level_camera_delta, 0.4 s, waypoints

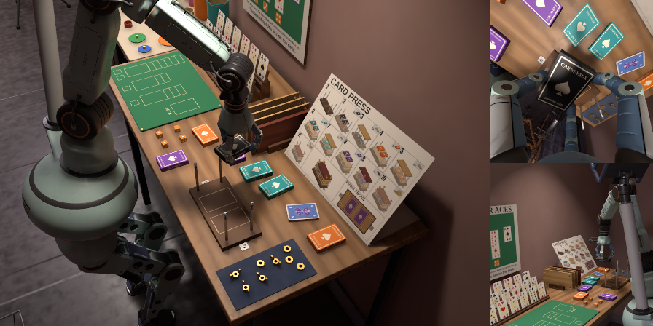R -23 897 953, 0 100 1, 64 1 -77, 70, tips 0 -48 146, 35 22 146, -34 20 146. Base. Camera 1079, 0 71 71, 100 0 0

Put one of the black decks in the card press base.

R496591391500523500485t500514498i497490499m500493499 B500500500
